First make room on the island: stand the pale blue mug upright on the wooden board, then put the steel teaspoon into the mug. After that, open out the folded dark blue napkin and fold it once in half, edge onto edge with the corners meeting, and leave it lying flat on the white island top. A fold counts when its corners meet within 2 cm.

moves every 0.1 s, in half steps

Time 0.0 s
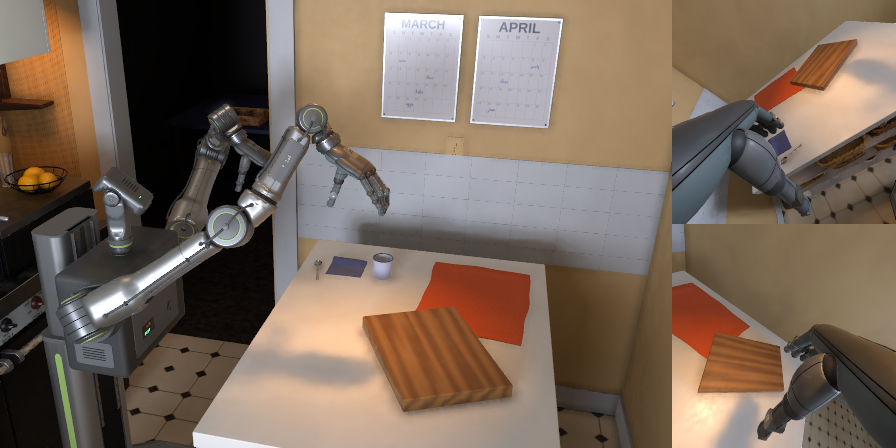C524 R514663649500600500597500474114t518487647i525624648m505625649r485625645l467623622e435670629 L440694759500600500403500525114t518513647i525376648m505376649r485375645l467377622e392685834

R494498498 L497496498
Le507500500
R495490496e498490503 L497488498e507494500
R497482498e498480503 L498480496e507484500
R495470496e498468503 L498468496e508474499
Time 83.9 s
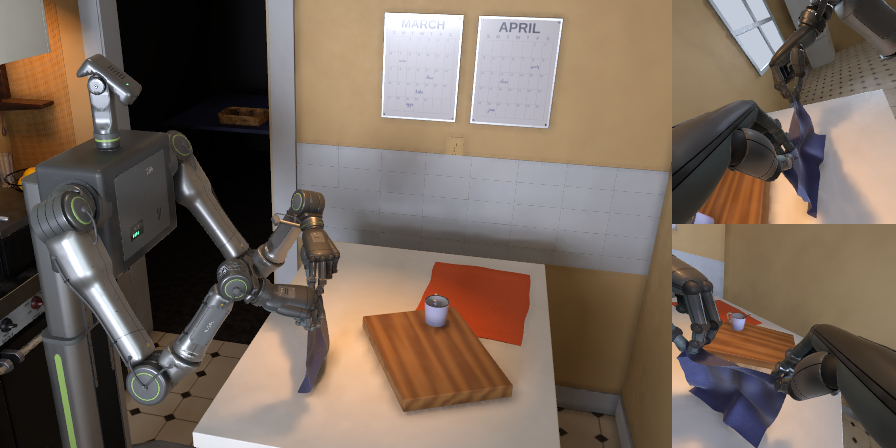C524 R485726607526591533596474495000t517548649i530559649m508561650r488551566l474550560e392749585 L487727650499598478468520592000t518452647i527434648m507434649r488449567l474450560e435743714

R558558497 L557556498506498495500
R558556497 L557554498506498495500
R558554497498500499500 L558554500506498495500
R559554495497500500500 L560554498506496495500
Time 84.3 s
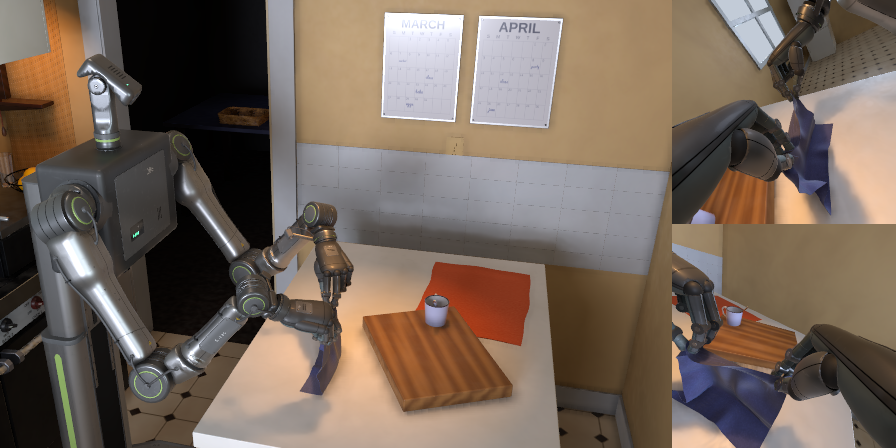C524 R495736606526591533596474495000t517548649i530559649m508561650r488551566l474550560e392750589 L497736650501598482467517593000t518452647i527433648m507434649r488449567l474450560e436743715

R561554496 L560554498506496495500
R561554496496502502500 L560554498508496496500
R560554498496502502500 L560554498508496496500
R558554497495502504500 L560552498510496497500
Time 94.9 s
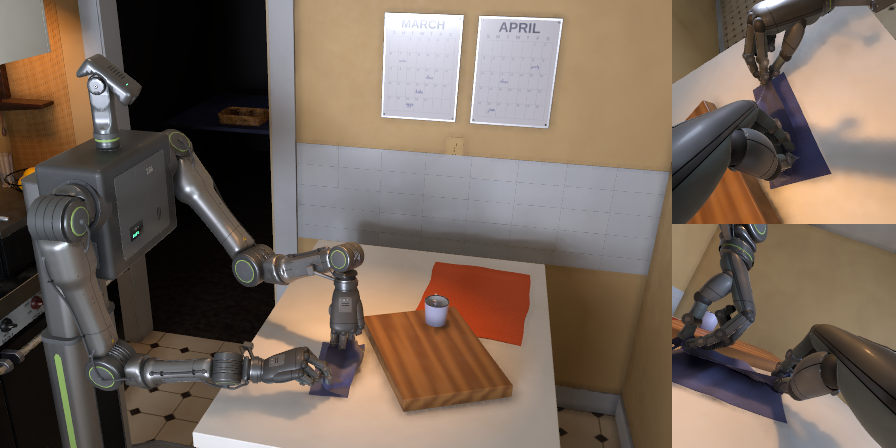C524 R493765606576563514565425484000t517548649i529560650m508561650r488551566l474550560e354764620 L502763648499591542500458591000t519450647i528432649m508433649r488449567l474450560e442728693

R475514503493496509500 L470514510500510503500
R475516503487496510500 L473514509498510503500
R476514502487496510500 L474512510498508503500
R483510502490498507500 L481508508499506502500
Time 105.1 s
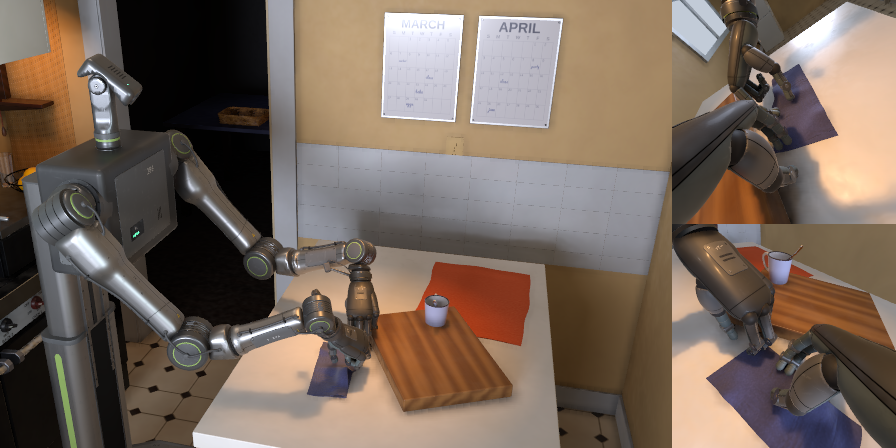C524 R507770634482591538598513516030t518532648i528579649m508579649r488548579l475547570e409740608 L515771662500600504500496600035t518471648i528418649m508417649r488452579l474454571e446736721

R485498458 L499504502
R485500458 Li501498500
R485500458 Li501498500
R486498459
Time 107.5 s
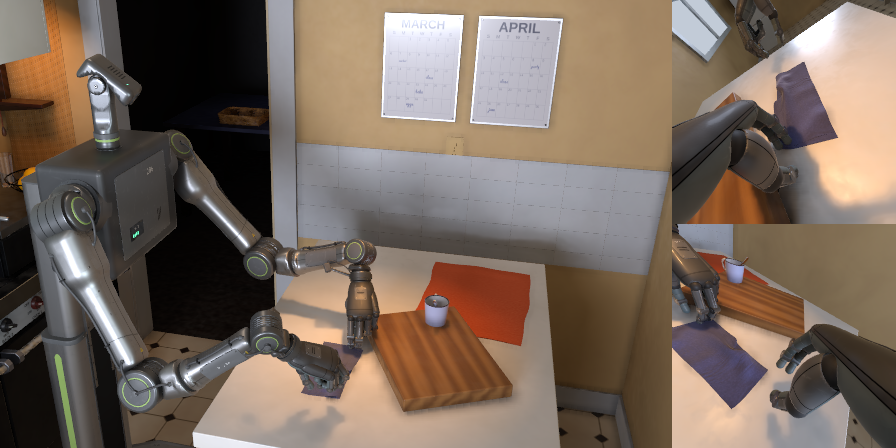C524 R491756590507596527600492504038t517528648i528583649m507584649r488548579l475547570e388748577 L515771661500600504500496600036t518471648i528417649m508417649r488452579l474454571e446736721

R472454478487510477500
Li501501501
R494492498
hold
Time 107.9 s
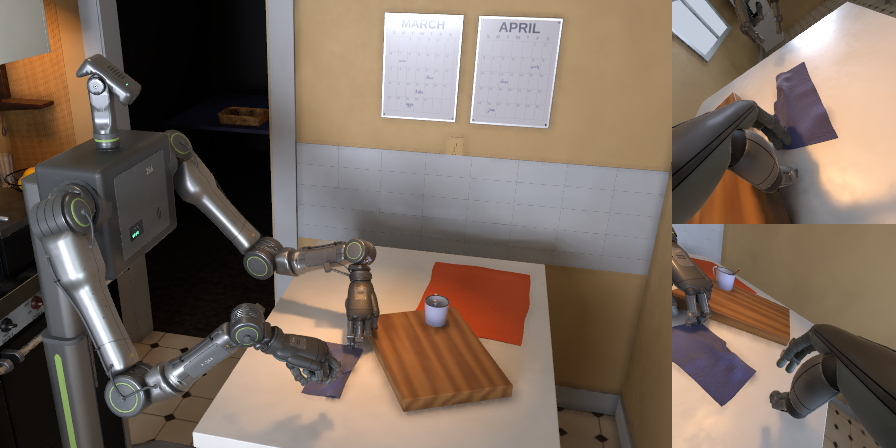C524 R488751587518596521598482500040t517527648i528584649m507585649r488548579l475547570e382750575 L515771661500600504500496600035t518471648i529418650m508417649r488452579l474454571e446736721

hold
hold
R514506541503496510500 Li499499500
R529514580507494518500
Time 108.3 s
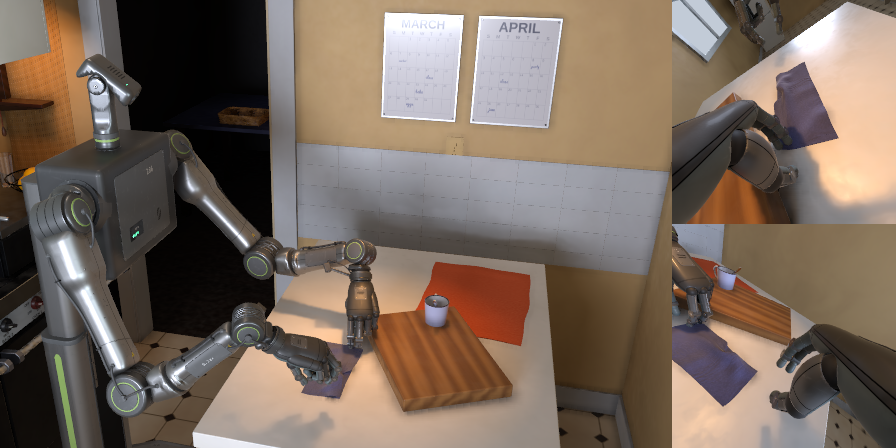C524 R489751589515596522599484501040t517527648i528584649m507585649r488548579l475547570e383750576 L515771661500600504500496600035t518471648i528419650m508417649r488452579l474454571e446736721

R542520616510490526500
R545522625509490527500 Li500498500
R545520625509490527500
R543520624509490527500
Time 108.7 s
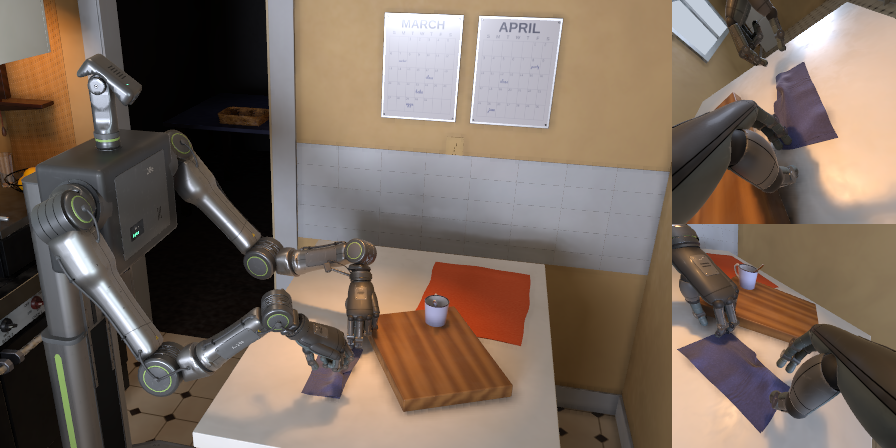C524 R496755609499596528600499506040t517527648i528584649m507585649r488548579l475547570e396748592 L515771662500600504500496600036t518471648i528418649m508417649r488452579l474454571e446736721

R543522621509490527500 Li500499500
R539526616509490525500
R531534594507492518500
R520544569
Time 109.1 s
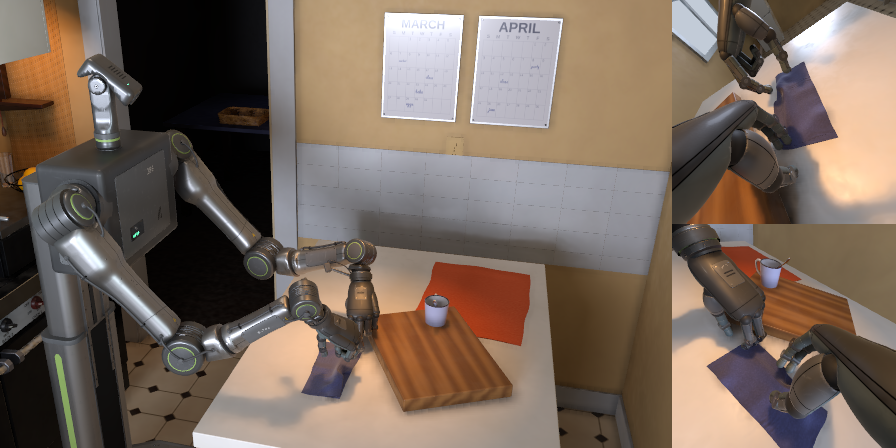C524 R501760628484593532598513512040t517527648i528584649m507585649r488548579l475547570e407742606 L515771662500600504500496600036t518471648i528417649m508417649r488452579l474454571e446736721

R510550543
R505548529
R503540515
R501530506
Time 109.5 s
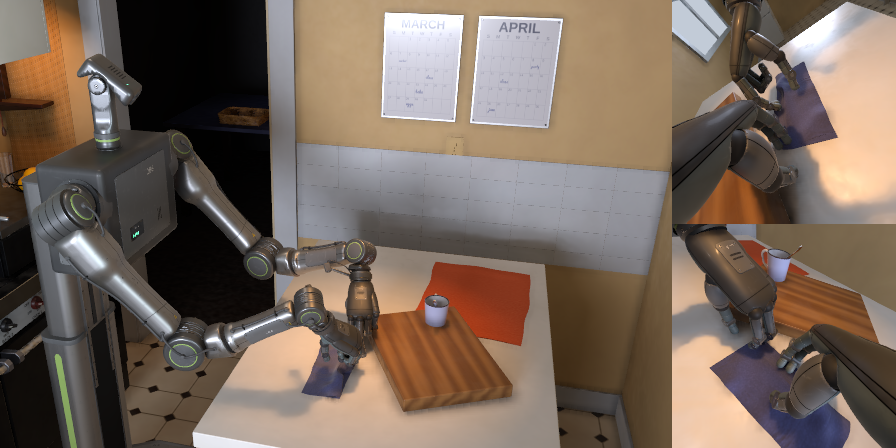C524 R503768633483593532598513512040t517527648i528584649m507585649r488548579l475547570e407743612 L515771662500600504500496600036t518471648i528417649m508417649r488452579l474454571e446736721

R495518491500500500500
R489508479
R485502471
R483500467
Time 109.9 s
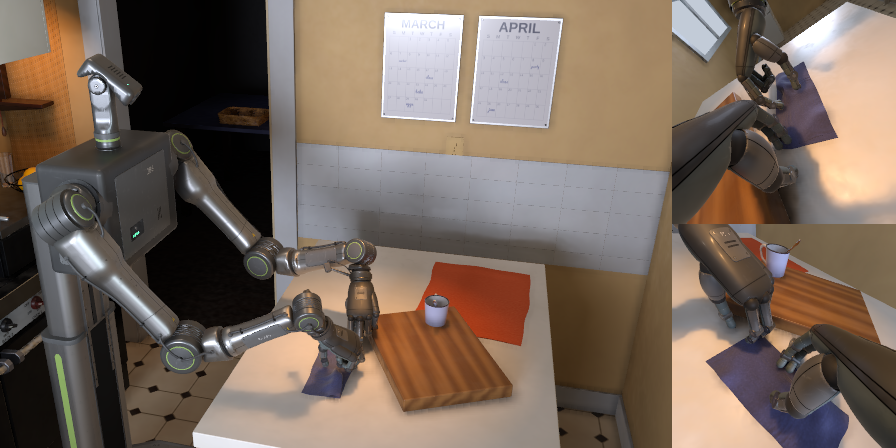C524 R501770630483593532598513513040t517527648i528584649m507585649r488548579l475547570e405744610 L515771662500600504500496600036t518471648i528417649m508417649r488452579l474454571e446736721

R483498467m500499500
R483498467m500499501
R484498465m500499501 Li500500501
R484500465
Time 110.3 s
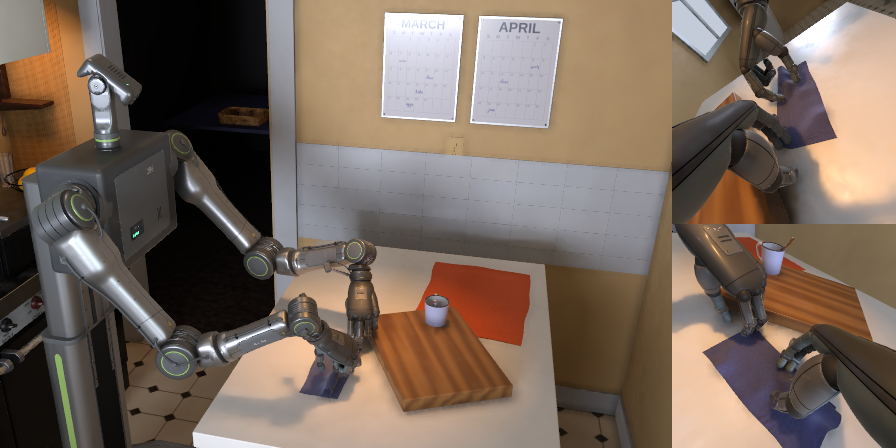C524 R499769625483593532598513513041t517527648i528584649m508586650r488548579l475547570e403745606 L515771662500600504500496600037t518471648i528415650m508417649r488452579l474454571e446736721

R485500461
R485502461m499497499 Li500503500
R487500462 Li500504500
R487500462 Li500504499
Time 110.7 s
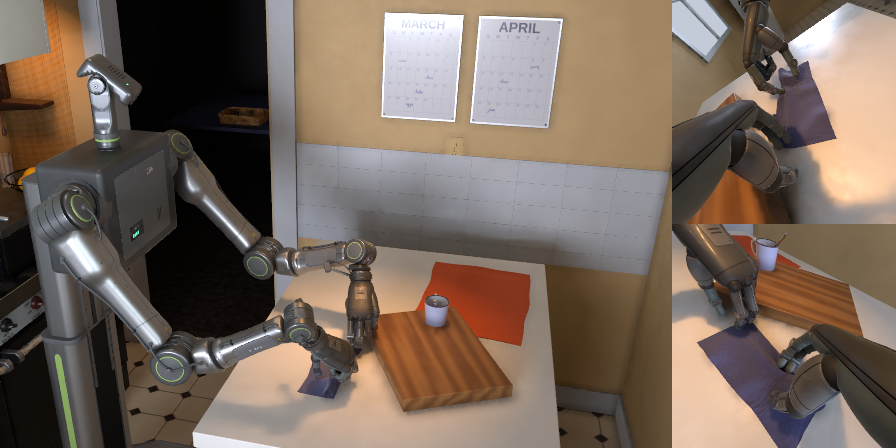C524 R497770619483593532598513512039t517527648i528584649m508584649r488548579l475547570e401746601 L515771661500600504500496600037t518471648i529416650m508417649r488452579l474454571e446736721

R487498462
R485498463
R485498463
R487498462m500501500
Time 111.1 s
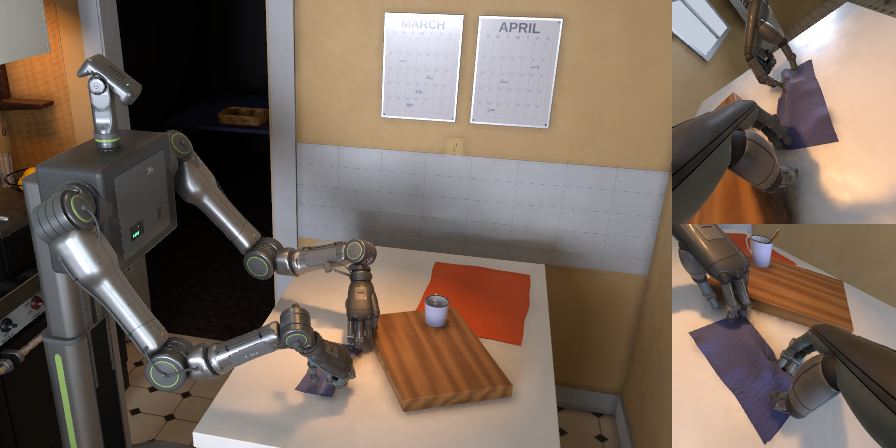C524 R495770612483593532598513512039t517527648i528585649m507584649r488548579l475547570e400746595 L515771661500600504500496600035t518471648i529418649m508417649r488452579l474454571e446736721

R488498460 L498504503
R489498459
R489498459
R489498459 Li499500500
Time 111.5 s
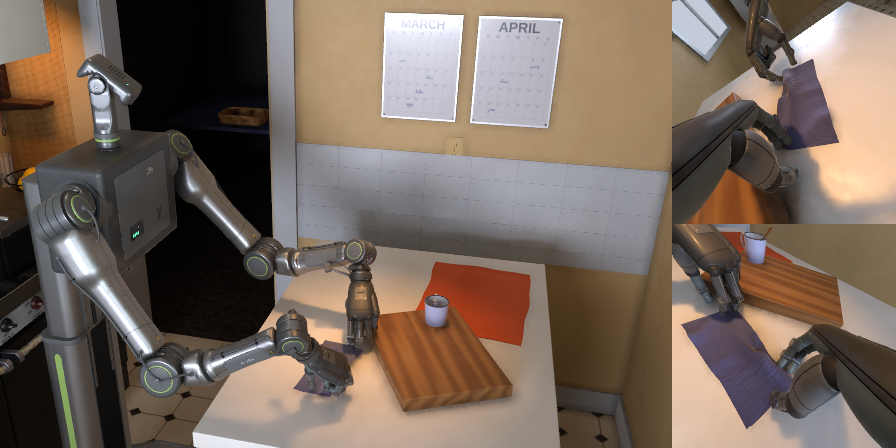C524 R493770605483593532598514512040t517527648i528585649m507585649r488548579l475547570e398746589 L515771661500600504500496600035t518471648i528419649m508417649r488452579l474454571e446736721

R487498457
R487496457t501499500i500501500m500501500 Li499499500
R483488459498502496500
R479478461497504490500t500498500i500501500m500501500 Li500498501
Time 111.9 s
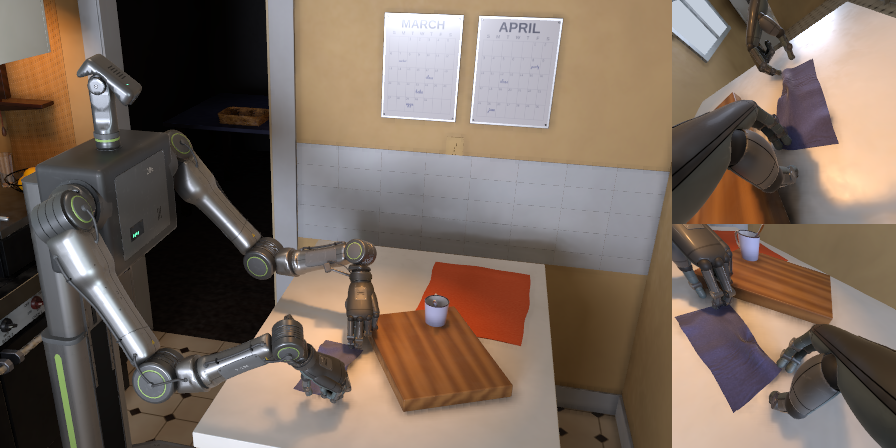C524 R491769598484594532598512512041t518526648i528585649m507585649r488548579l475547570e396745583 L515771661500600504500496600035t518471648i528419649m508417649r488452579l474454571e446736721

R471460465493508482500t500498500i500501500m500502500
R463446469491510475500i500501500 Li501498501
R458436473488512470500t500498500i500502500m500502500
R455434473487512467500 Li501497501
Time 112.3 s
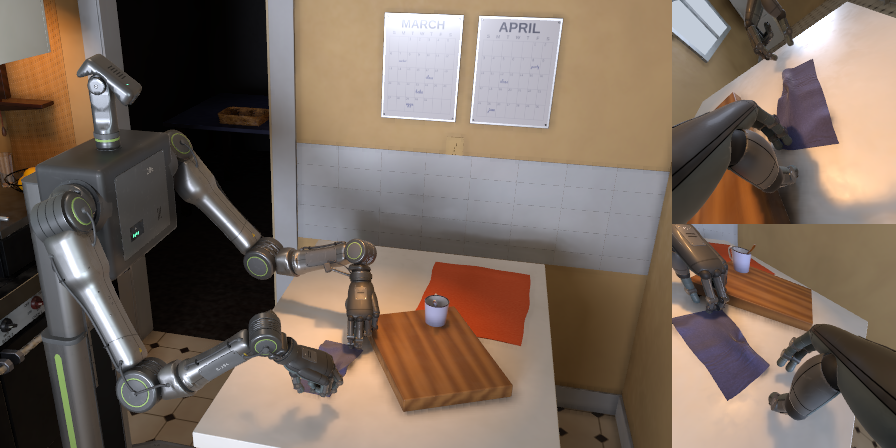C524 R486760592500596527600499506046t518524648i528587650m507588649r488548579l475547570e388749578 L515771661500600504500496600035t518471648i528419649m508417649r488452579l474454571e446736721

R455434473487512467500t500497500i500503500m500502500
R458436475489512469500m500502500
R471454482491508478500 Li500497501
R483476492 Li500496501
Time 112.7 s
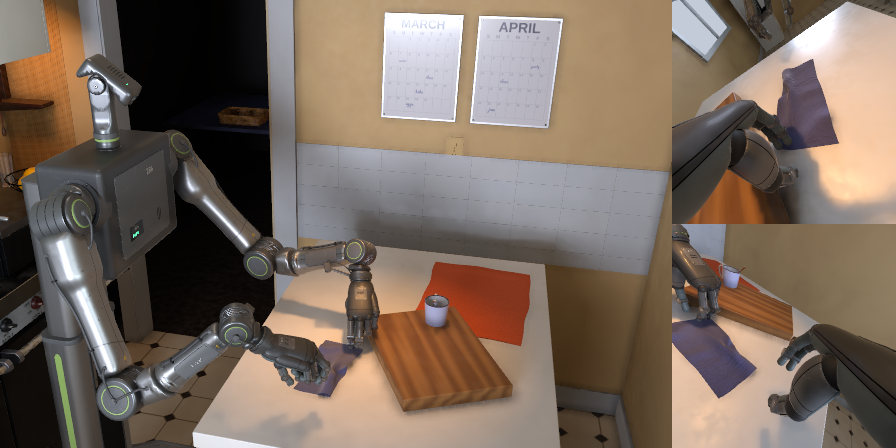C524 R481751587517596521598482500050t518522648i528590650m508590649r488548579l475547570e377752575 L515771661500600504500496600035t518471648i528419649m508417649r488452579l474454571e446736721

R494492498
Li501496500
hold
hold
Li501496501
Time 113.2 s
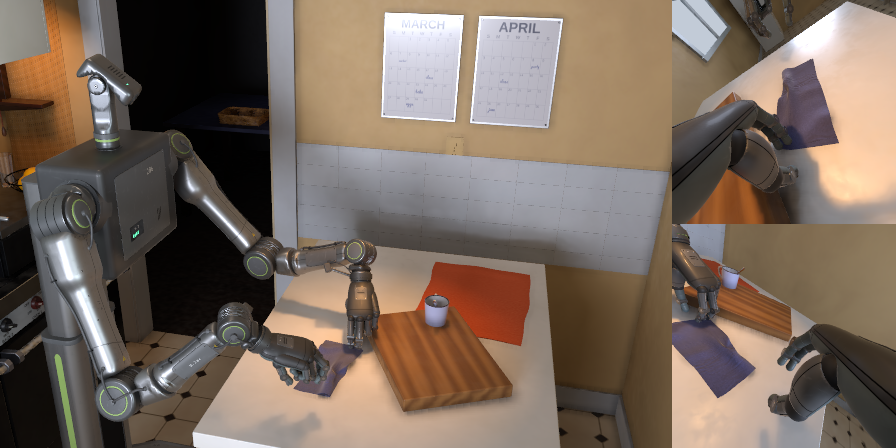C524 R481751587517596520598482500050t518522648i528590650m508590649r488548579l475547570e376752575 L515771662500600504500496600035t518471648i528418649m508417649r488452579l474454571e446736721

hold
R496494499t500497500i500503500m500503500 L498494503t500502500i500494501m500498500
R488486496497502500500 L498478503i500493501
R482478494496504499500 L496460505t500503500i500492501m500497500
R478474493494504501500t500496500i500504500m500503500 L495446506500498500500i500497500
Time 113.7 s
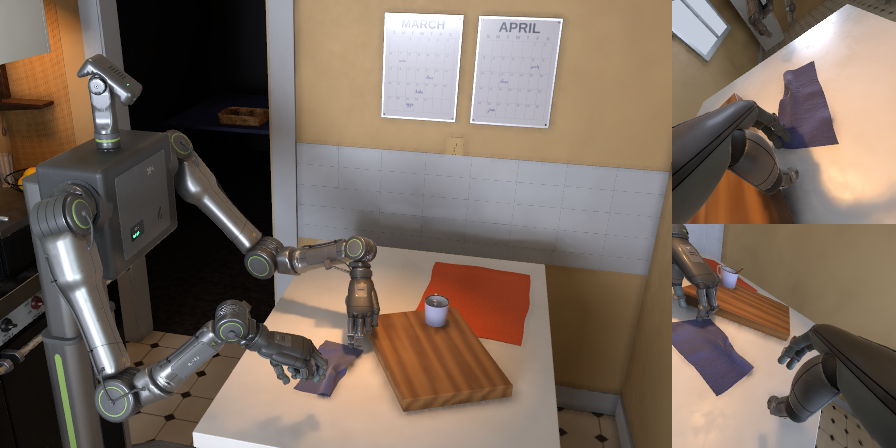C524 R479749586518597519598482499056t517519648i528592650m508593649r488548579l475547570e376752574 L515768662500600505499495600043t517473648i529410650m508415649r488452579l474454571e447736721

R476472492494504501500t500497500i500502500 L489440521498492499500t500503500i500501500m500498500
R476472492494502501500t500495500i500505500m500505500 L480440543496482499500t500505500i500500499m500496500
R477472490493504500500t501498500i500502500m500502500 L471440564493472500500t500503500i500501500m500497500
R476472492t501496500i500504500m500504500 L465438574491466498500t501505500i500496500m500495500
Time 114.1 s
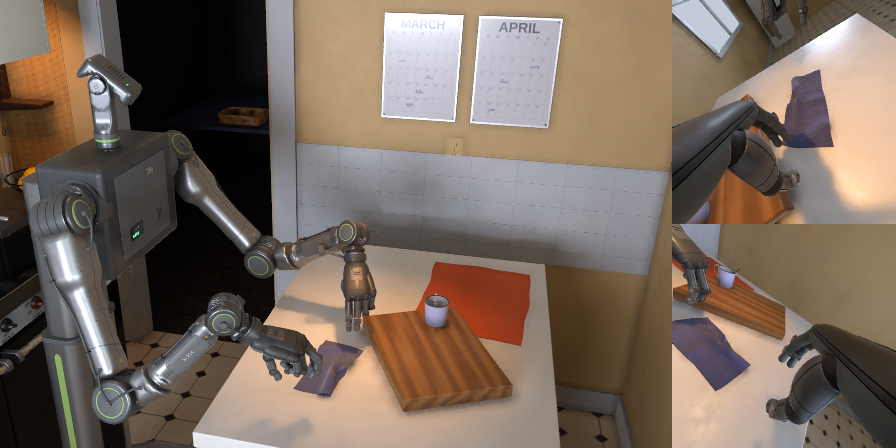C524 R475744584518597515598482498064t518515648i528597650m508597649r488548579l475547570e375751571 L512758668500600502489498599049t517477648i529411649m508411649r488452579l474454571e446737726

R476472492493504500500t500498500i500502500m500502500 L463438580491464498500t501502500i500499500m500498500
R476472492494504501500t500495500i500505500m500505500 L463438580491464498500t500505500i500496500m500496500
R479472491494504501500t500498500i500502500m500502500 L462438579490466500500t500502500i500499500m500499500
R479472491494504501500t500495500i500504500m500504500 L463438580490466500500t500504500i500496500m500496500
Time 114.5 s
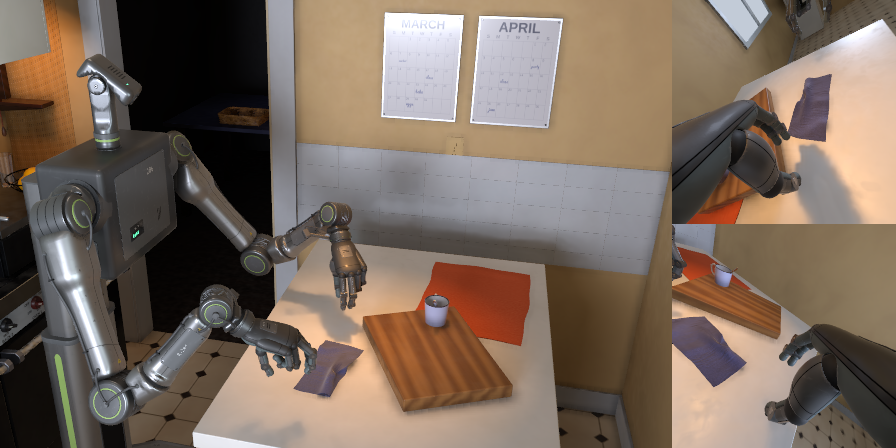C524 R472740582518598512598482496073t518511648i528601650m508601649r488548579l475547570e375750569 L506748681502600497469504595056t518482648i529408649m508407649r488452579l474454571e441742740

R477472490494502501500t500498500i500502500m500502500 L463438580490464500500t500501500i500498500m500499500
R477472490493502500500t500495500i500505500m500505500 L462438582491464498500t500505500i500495500m500496500
R481478493494502501500t500493500i500507500m500507500 L467448566493470500500t500507500i500493500m500493500
R486486495 L478466541t500510500i500491500m500490500
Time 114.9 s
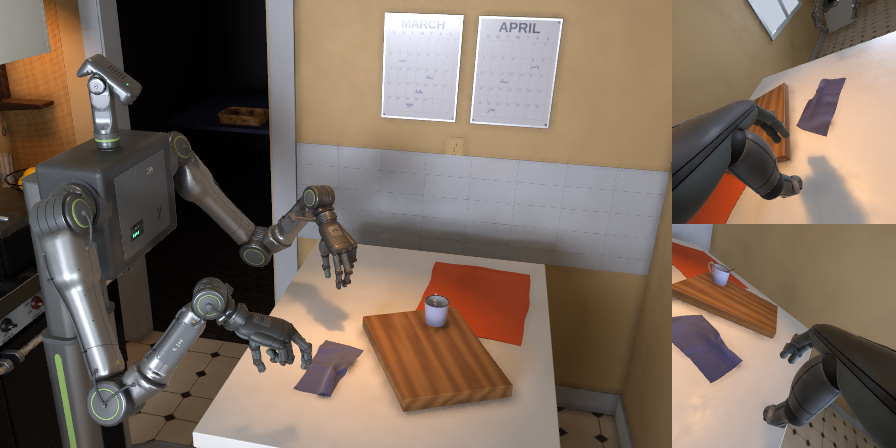C524 R469736581519598508598482495086t518504648i528608650m508608649r488548579l475547570e375749566 L500738693505600492451509587070t518488648i529400649m508401649r488452579l474454571e438743756

hold
hold
hold
L497498500500500500500
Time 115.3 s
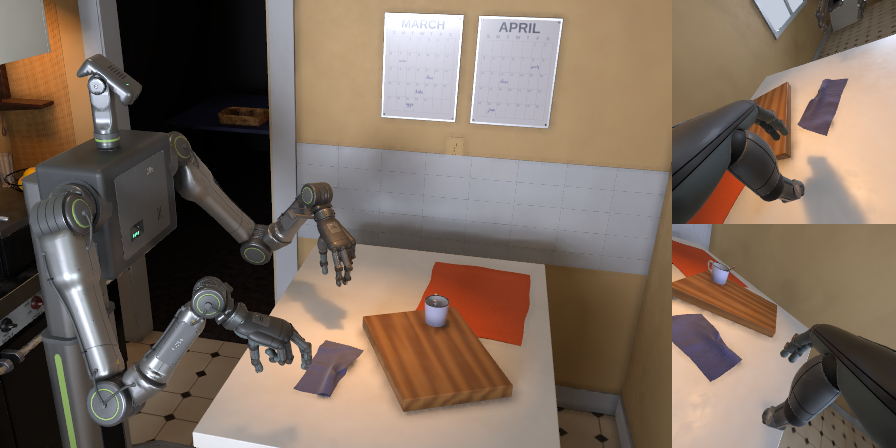C524 R468736580518598508598482495090t518502648i528609650m508609649r488548579l475547570e375748565 L500737694504600492450509586080t518493648i529396649m508395649r488452579l474454571e438742759

hold
hold
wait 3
R499498502
hold
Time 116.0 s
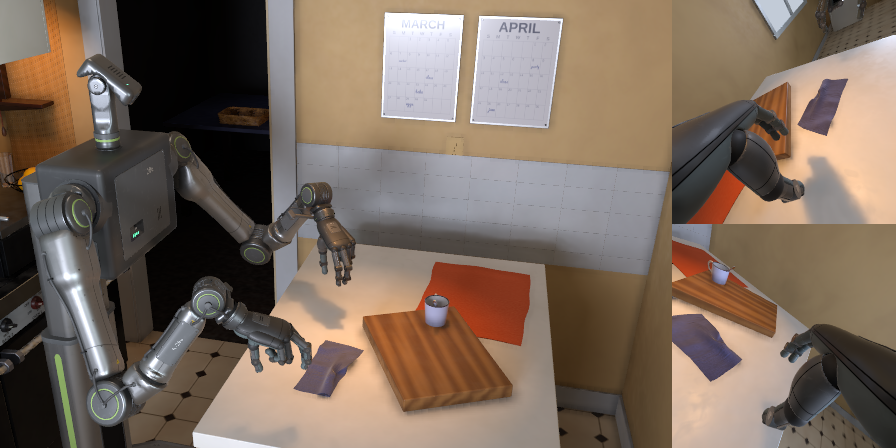C524 R468736580518598508598482495090t518502648i528609650m508609649r488548579l475547570e375748565 L500737694504600492450509586080t518493648i529396649m508395649r488452579l474454571e438742759

hold
hold
hold
hold
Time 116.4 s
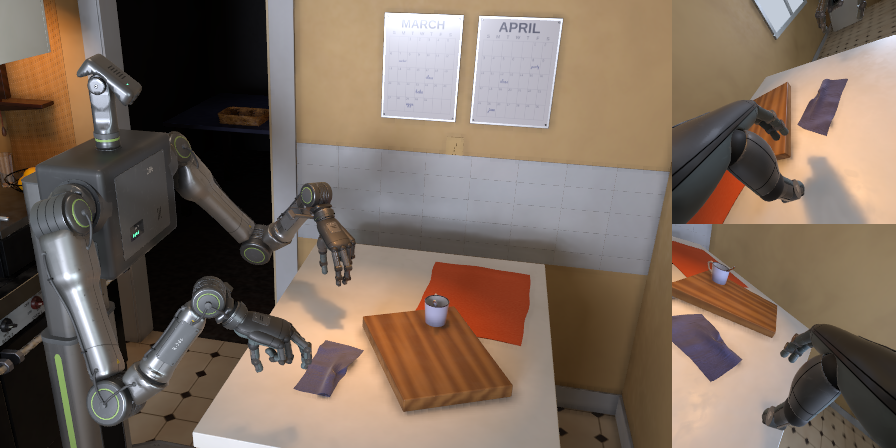C524 R468736580518598508598482495090t518502648i528609650m508609649r488548579l475547570e375748565 L500737694504600492450509586080t518493648i529396649m508395649r488452579l474454571e438742759

hold
hold
hold
hold
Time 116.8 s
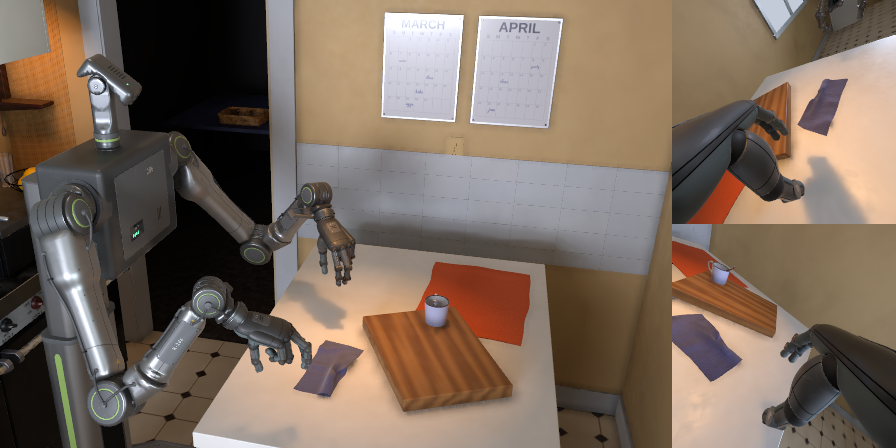C524 R468736580518598508598482495090t518502648i528609650m508609649r488548579l475547570e375748565 L500737694504600492450509586080t518493648i529396649m508395649r488452579l474454571e438742759

done
